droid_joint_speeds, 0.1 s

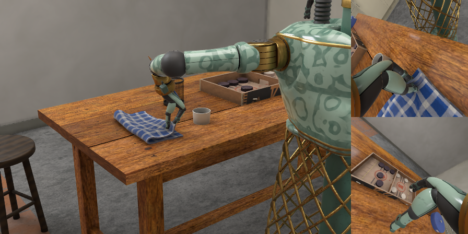R joints 154 64 67 109 98 93 -130, 369 -259 325, -1 0 -100, 98 -17 -1, 81, tips 13 -10 103, 18 89 104, 3 90 105. L joints 85 76 80 93 -75 -71 -77, 341 330 34, 0 34 -94, 0 94 34, 0, tips 12 -31 105, 18 -41 105, 2 -39 105. Torso joints 580. Camera -924 923 580, 84 -41 -35, -44 -90 -2

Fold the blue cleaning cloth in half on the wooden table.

[-0.01, -0.01, 0.00, -0.01, 0.00, -0.01, 0.00, 0.00, 0.000, 0.000, 0.000, 0.000, 0.000, 0.000, 0.000, 0.000, 0.000, -0.04, 0.05, -0.05, 0.06, -0.02, 0.08, -0.01, 1.00, 0.000, 0.000, 0.000, 0.000, 0.000, 0.000, 0.000, 0.000, 0.000, 0.000]
